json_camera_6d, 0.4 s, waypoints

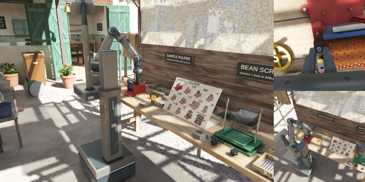R 8 -110 1945, 0 95 31, -54 -26 80, 14. Base. Camera 652, 0 -95 -31
{"arm": {"position": [0.008, -0.110, 1.945], "rotation": [-0.845, 0.168, -0.508, -0.535, -0.264, 0.802], "gripper": 0.014}, "base": [0.000, 0.000, 0.000]}

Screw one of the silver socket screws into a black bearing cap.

{"arm": {"position": [0.007, -0.115, 1.943], "rotation": [-0.295, 0.295, -0.909, -0.955, -0.098, 0.279], "gripper": 0.014}, "base": [0.000, 0.000, 0.000]}
